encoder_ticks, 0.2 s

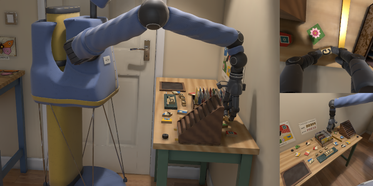R joints 119 32 -126 90 -70 26 37, 852 -256 869, -3 3 -100, -29 95 4, 32, tips 0 -24 177, 15 22 179, -15 38 178. Torso joints 511. Base. Camera 824 -1874 1414, -24 93 -28, 97 26 3
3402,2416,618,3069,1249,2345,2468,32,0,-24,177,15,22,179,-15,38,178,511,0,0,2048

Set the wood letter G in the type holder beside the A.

3446,2413,622,3080,1226,2374,2404,17,0,-21,176,15,18,178,-15,38,178,510,0,0,2048
